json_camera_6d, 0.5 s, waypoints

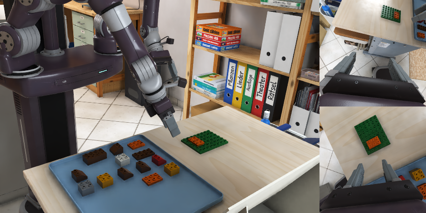R 37 67 1008, 37 78 50, 34 39 -86, 54. L 26 -111 1305, 32 94 -15, -79 17 -60, 94. Base. Camera 537, 4 -91 -41
{"right": {"position": [0.037, 0.067, 1.008], "rotation": [0.865, -0.489, 0.116, 0.336, 0.391, -0.857], "gripper": 0.054}, "left": {"position": [0.026, -0.111, 1.305], "rotation": [0.531, -0.309, -0.789, -0.786, 0.168, -0.595], "gripper": 0.094}, "base": [0.000, 0.000, 0.000]}

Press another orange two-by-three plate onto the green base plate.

{"right": {"position": [-0.006, 0.070, 1.001], "rotation": [0.918, -0.236, -0.318, -0.211, 0.388, -0.897], "gripper": 0.054}, "left": {"position": [0.026, -0.111, 1.305], "rotation": [0.530, -0.310, -0.789, -0.786, 0.170, -0.595], "gripper": 0.094}, "base": [0.000, 0.000, 0.000]}
